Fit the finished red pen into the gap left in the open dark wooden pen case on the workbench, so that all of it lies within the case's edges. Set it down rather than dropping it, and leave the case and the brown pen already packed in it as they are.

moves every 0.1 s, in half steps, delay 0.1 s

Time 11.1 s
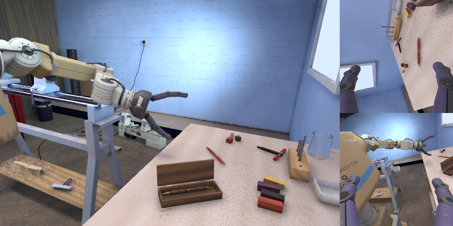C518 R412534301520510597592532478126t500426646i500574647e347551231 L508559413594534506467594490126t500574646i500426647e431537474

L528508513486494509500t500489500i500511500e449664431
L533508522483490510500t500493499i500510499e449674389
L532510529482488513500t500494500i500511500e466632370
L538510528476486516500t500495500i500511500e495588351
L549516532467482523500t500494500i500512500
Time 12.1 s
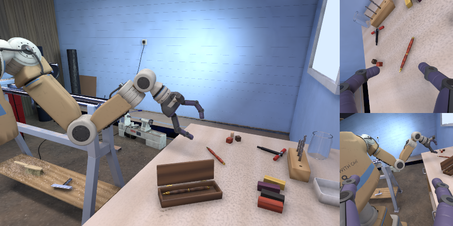C518 R412534300520510597592532478126t500426646i500574647e347551231 L529572424574567499446558439064t500547646i500466636e431575419

L546536527457478534500t500492491i500503497
L545542525457478532500t500489488i500505499
L543552526456476532500t500489489
L537558522462480527500t500491493i500503500
L529560519471484523500t500494497
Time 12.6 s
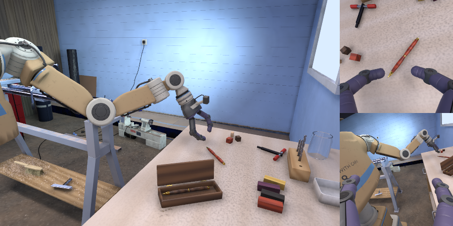C518 R412534300520510597592532478126t500426646i500574647e347551231 L541585430553583482450513415040t500531631i500474630e446559419

L519550513482490513500t500503504i500504499
L511536508t500497502i500515494
L502518504t500497499i500500501
L498504501i500496502
L497498499i500492503
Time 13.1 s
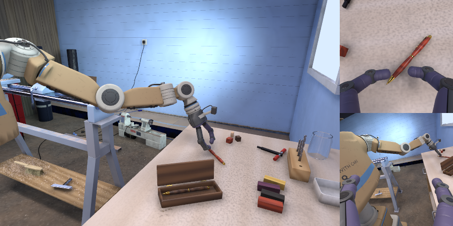C518 R412534301520510597592532478126t500426646i500574647e347551231 L545596432547585475454500411027t500527632i500483628e452549426

hold
hold
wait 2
L495492498
L493492499
hold
